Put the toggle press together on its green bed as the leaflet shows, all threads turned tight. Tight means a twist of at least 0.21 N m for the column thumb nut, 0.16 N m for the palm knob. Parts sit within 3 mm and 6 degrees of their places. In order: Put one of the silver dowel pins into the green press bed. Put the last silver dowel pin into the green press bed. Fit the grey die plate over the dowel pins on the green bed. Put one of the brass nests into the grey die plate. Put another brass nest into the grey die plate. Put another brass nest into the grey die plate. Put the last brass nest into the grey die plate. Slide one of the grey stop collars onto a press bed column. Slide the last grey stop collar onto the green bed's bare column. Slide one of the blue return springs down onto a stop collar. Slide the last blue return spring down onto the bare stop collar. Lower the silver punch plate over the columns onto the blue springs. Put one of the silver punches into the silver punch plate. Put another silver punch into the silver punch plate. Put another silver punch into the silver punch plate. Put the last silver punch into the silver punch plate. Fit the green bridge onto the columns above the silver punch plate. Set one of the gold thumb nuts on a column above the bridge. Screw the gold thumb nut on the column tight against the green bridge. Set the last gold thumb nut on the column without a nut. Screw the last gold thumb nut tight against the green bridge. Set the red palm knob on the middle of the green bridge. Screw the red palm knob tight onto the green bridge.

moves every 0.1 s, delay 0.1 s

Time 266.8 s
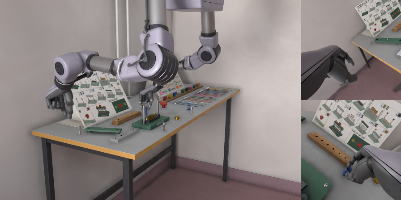C513 R492607685494598484406500535006t514531624i522559625m505543572r489540563l473538557e570525633 L422573532510599510571500429015t515475624i522433626m505456574r489460566l473462559e504520470

Rm500500497l500500498
Ri499492497m500500497r500500497l500500498
R500499500m500500497r500501497l500501498
R500497500
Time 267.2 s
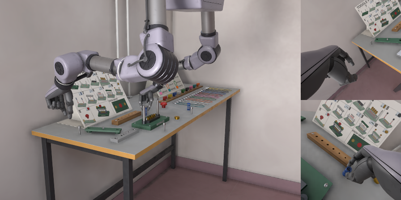C513 R492607685494598484406500535005t514531624i522559626m505543568r489540560l473538555e570525633 L422573532510599510571500429015t515475624i522433626m505456574r489460566l473462559e504520470

R500494500m500500497r500501498l500501498
R500492500
R503488497
R506481492m500501498r500501499l500501498
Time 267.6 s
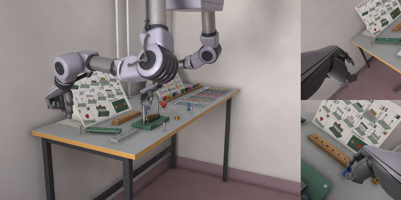C513 R492605685494598484406500535005t514531624i522559625m505543565r488541557l473539552e571525633 L422573532510599510571500429015t515475624i522433626m505456574r489460566l473462559e504520470

R510472486500500499500
R515466480
R518463476
R520462473
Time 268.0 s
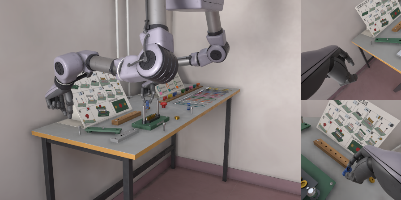C513 R496594679495599484406500535006t514531624i522559625m505544563r488542556l472540551e582523630 L422573532510599510571500429015t515475624i522433626m505456574r489460566l473462559e504520470

R519464473
R520464473500500499500
R519471476
R515482480
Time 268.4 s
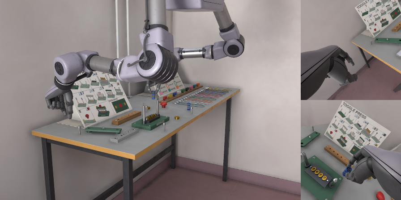C513 R505578668495599485406501535006t514531624i522559625m505544563r488542556l472540551e599516627 L422573532510599510571500429015t515475624i522433626m505456574r489460566l473462559e504520469

R510493485
R504503493
R501507498
R500505500499499500500
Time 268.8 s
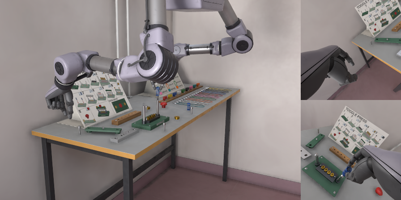C513 R509573661496599485406501535006t514531624i522559625m505544563r488542556l472540551e606512624 L422573532510599510571500429015t515475624i522433626m505456574r489460566l473462559e504520470

R500502501
R500501501
hold
hold
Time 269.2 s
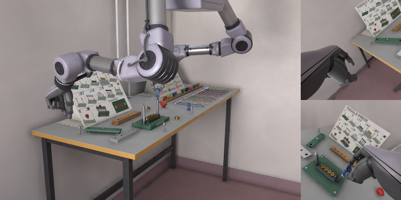C513 R509575661496599484406502534006t514531624i522559625m505544563r488542556l472540551e605512625 L422573532510599510571500429015t515475624i522433626m505456574r489460566l473462559e504520470

hold
Rt503509498r500501499
hold
hold
R500503500501500499500
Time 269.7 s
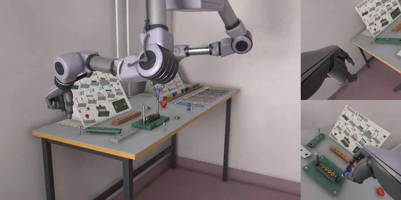C513 R509575661496599484406502534006t515531624i522559625m505544563r488543555l472540551e605512625 L422573532510599510571500429015t515475624i522433626m505456574r489460566l473462559e504520470

R500506500501500498500
R500508500
R500509501
R500508500
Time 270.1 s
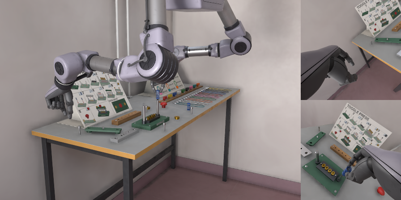C513 R509577661497599485406503534006t515531624i522560625m505544563r488543555l472540551e604514623 L422573532510599510571500429015t515475624i522433626m505456574r489460566l473462559e504520470

R500506500
R500503500
hold
hold
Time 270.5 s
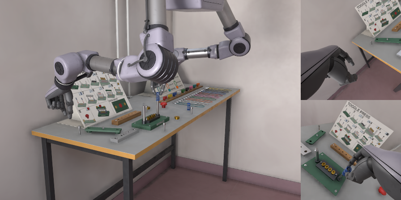C513 R509580661497599485406503534006t515531624i522560625m505544563r488543555l472540551e602515622 L422573532510599510571500429015t515475624i522433626m505456574r489460566l473462559e504520470

R500512500
R500523500
R500528499
R500527500
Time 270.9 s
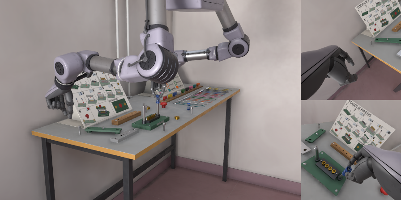C513 R509585661497599485406503535006t515531624i522560625m505544563r488543555l472540551e600517620 L422573532510599510571500429015t515475624i522433626m505456574r489460566l473462559e504520470

R500527500
R500525500
R500517500
R500508500
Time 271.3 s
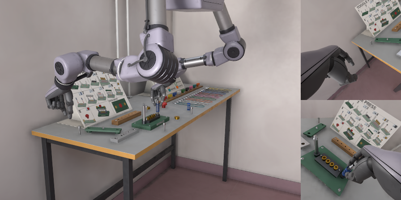C513 R509596661497599484406503534006t515531624i522560625m505544563r488543555l472540551e595520617 L422573532510599510571500429015t515475624i522433626m505456574r489460566l473462559e504520470

hold
hold
hold
Rt501504499i500496499
R500499500t500501500i500499500
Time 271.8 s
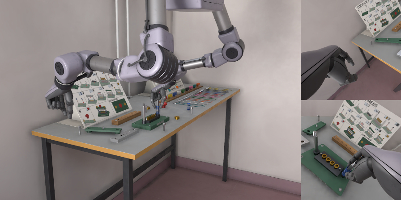C513 R509598662497599485406503535006t515531624i522560625m505544563r488543555l472540551e594521616 L422573532510599510571500429015t515475624i522433626m505456574r489460566l473462559e504520470

R500498500t500499500i500501500
R500497501
R501495502t500499500i500501500
R501492503t500499500i500501500
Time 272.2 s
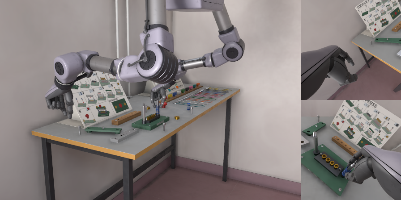C513 R509597662497599485406503535008t515530625i522561626m505544563r488543555l472540551e594521616 L422573532510599510571500429015t515475624i522433626m505456574r489460566l473462559e504520470

R501488504t500495500i500505500m500500501r500500501
R503486506t500494500i500507500m500499505r500498505l500499504
R511489513500501500500m500500506r500499505l501498506
R519494522500502500500t500498500m500500506r500499505l501498507
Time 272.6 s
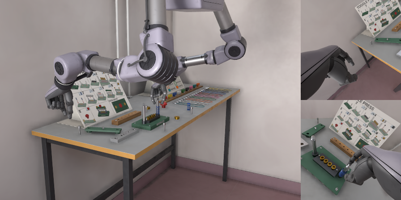C513 R510592664497599485406503535015t515525625i522567626m505544566r488542558l472539553e597519619 L422573532510599510571500429015t515475624i522433626m505456574r489460566l473462559e504520470

R527499532500503501500m500500506r500499505
R534504537500504501500m500499505r500499505l500500503
R537507540500504501500r500499504
R538508540500504501500m500500502r500499502l500500501
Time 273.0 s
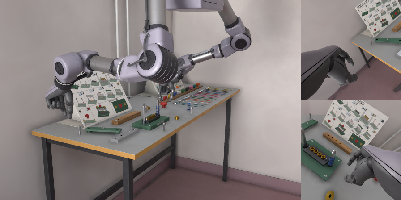C513 R523593677496599485408502539017t515524625i522569626m505543573r489541564l473538559e606509632 L422573532510599510571500429015t515475624i522433626m505456574r489460566l473462559e504520469

R536508539500504501500
R537509540500504500500
R537509540500504500500
R537509540500504501500
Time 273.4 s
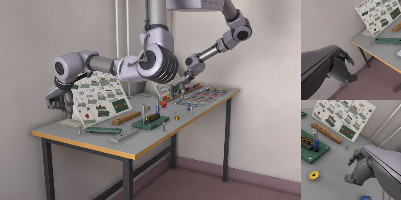C513 R539596694494599485410501544017t515524625i522569626m505543574r489540566l473538559e609499646 L422573532510599510571500429015t515475624i522433626m505456574r489460566l473462559e504520469

R536509539500504501500
R534508537500504501500
R527506530499503500500
R521505523499502500500
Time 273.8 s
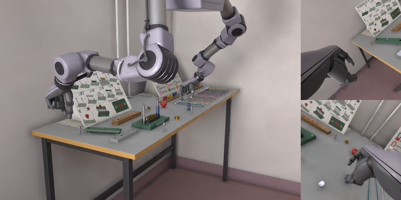C513 R554600710491599485413500549017t515524625i522569626m505543574r489540566l473538559e605494656 L422573532510599510571500429015t515475624i522433626m505456574r489460566l473462559e504520470

R512503513500501500500
hold
hold
hold
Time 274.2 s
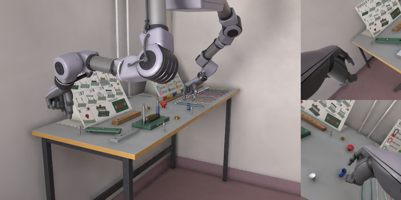C513 R558601715491598485414500551017t515524625i522569626m505543574r489540566l473538559e601495659 L422573532510599510571500429015t515475624i522433626m505456574r489460566l473462559e504520470

R499507497
R498513495
R497514494
R498511497
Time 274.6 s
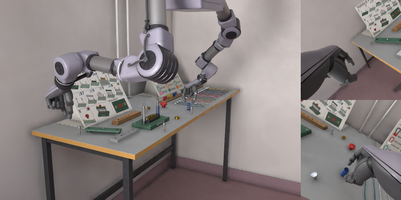C513 R557604714491598485414500551017t515524625i522569626m505543574r489540566l473538559e600498658 L422573532510599510571500429015t515475624i522433626m505456574r489460566l473462559e504520470

R499507499
R500504500
R500502500
hold
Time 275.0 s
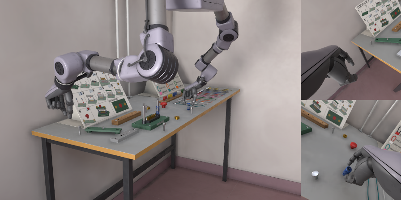C513 R557607713491598485414500551017t515524625i522569626m505543574r489540566l473538559e597501657 L422573532510599510571500429015t515475624i522433626m505456574r489460566l473462559e504520470

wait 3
Rt500505500i499496500
Rt500506500i499494500
Rt500506500i499494500
Rt500505500i499494500
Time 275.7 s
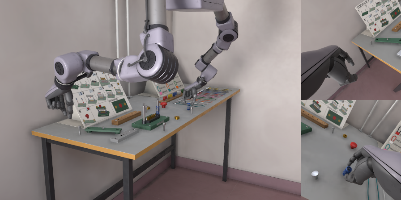C513 R557607713491598485414500551012t515527625i522566626m505543574r489540566l473538559e597501657 L422573532510599510571500429015t515475624i522433626m505456574r489460566l473462559e504520470

Rt500505500i500495500
Rt500504499i499495499
Rt501508498i499492497m500500497r500500498l500500498
Rr500500497
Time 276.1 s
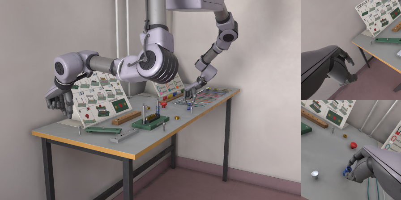C513 R557607713491598485414500551006t515531625i522561626m505543574r489540566l473538559e597501657 L422573532510599510571500429015t515475624i522433626m505456574r489460566l473462559e504520470

Rt501509497i499491497m500500497l500500497
Rt501510497i499491497m500500497r500500497
Rt502510497m500500497r500500497l500500498
Ri499490497m500500497l500500498
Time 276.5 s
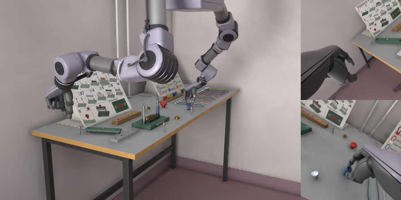C513 R557607713491598485414500551005t514532624i522560626m505544571r489540563l473538556e597501657 L422573532510599510571500429015t515475624i522433626m505456574r489460566l473462559e504520470

Rm500500497r500500497l500500498
R500499500
R500496500m500500497r500501497l500501498
R500494500
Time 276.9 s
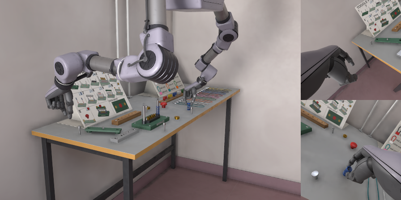C513 R557607713491598485414500551005t514532624i522560626m505544567r489540559l473538554e597501657 L422573532510599510571500429015t515475624i522433626m505456574r489460566l473462559e504520470

R500493500m500500497l500501498
R496488497m500501498r500501499
R489481491500498500500
R482476483499497500500m500501499r500501499l500501499
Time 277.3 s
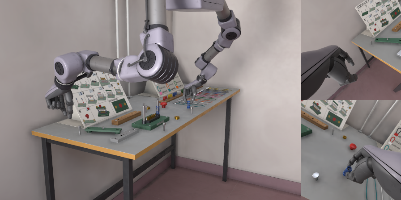C513 R556603713491599485414500551005t514532624i522560626m505544564r488541557l473539552e601497657 L422573532510599510571500429015t515475624i522433626m505456574r489460566l473462559e504520470

R474472476499496499500
R468469472499496499500
R465469470499496500500
R465470469499495500500
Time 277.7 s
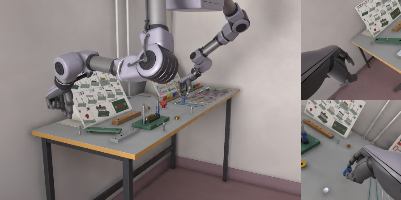C513 R546592704494598484411502546005t514532624i522560626m505545563r488542556l472540551e610488657 L422573532510599510571500429015t515475624i522433626m505456574r489460566l473462559e504520470

R466471470499495500500
R466471470499495500500
R467472471499496500500
R470475473499496500500
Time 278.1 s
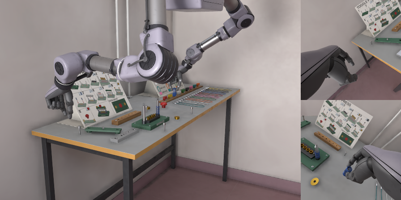C513 R532579691496598482408503539005t514532624i522560626m505545563r488542556l472540551e613484657 L422573532510599510571500429015t515475624i522433626m505456574r489460566l473462559e504520470

R476479479499497500500
R484486487
R493493494
R498499498
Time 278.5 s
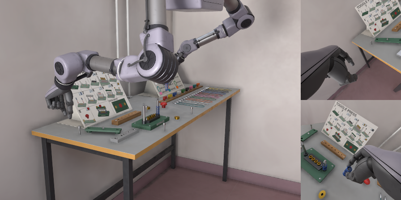C513 R521570682497598482406504535005t514532624i522560626m505545563r488542556l472540551e613485656 L422573532510599510571500429015t515475624i522433626m505456574r489460566l473462559e504520470

Rt503509498r500501500l500501500
hold
B500503500
B500512500
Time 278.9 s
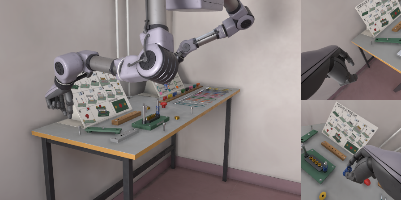C513 R521570681497598481406504535006t515532624i522560626m505545563r488543556l472540551e613485656 L422573532510599510571500429015t515475624i522433626m505456574r489460566l473462559e504520470

B500526500
B500539500
B500550500
B500559501
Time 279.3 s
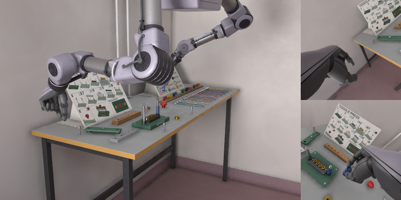C513 R516570673497598481406504535006t515532624i522560626m505545563r488543556l472541551e608485648 L418573524510599510571500429015t515475624i522433626m505456574r489460566l473462559e499520461

B501562501
B501564500
B500561500
B500554500
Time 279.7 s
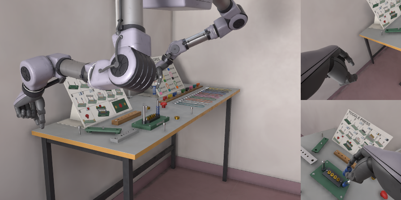C513 R503570651497598481406504535006t515532624i522560626m505545563r488543556l472541551e595485625 L404573501510599510571500430015t515475624i522433626m505456574r489460566l473462559e486520439

B500545501
B500535500
B500521500
B500509500
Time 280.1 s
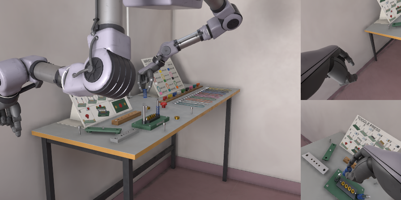C513 R492570633497598481406504535006t515532624i522560626m505545563r488543556l472541551e585485608 L394573483510599510571500430015t515475624i522433626m505456574r489460566l473462559e476520421

hold
hold
hold
hold
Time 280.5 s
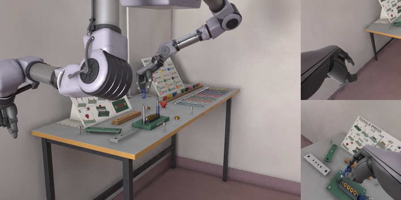C513 R491570631497598481406504535006t515532624i522560626m505545563r488543556l472541551e584485606 L393573482510599510571500430015t515475624i522433626m505456574r489460566l473462559e475520419

hold
R500501500
R500505500
R501509500
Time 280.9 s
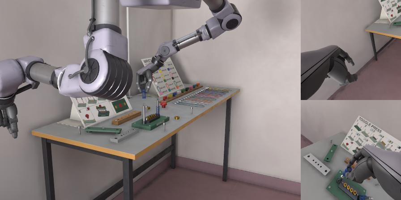C513 R491570631497598481406504535006t515532624i522560626m505545563r488543556l472541551e584485606 L393573482510599510571500430015t515475624i522433626m505456574r489460566l473462559e475520419

R501511500
R500510500
R499506500
R500504500
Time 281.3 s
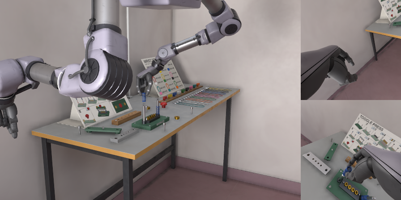C513 R491575631497598481406503535006t515532625i522560626m505545563r488543556l472541551e583491602 L393573482510599510571500430015t515475624i522433626m505456574r489460566l473462559e475520419

hold
hold
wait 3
R500503501
R500506501
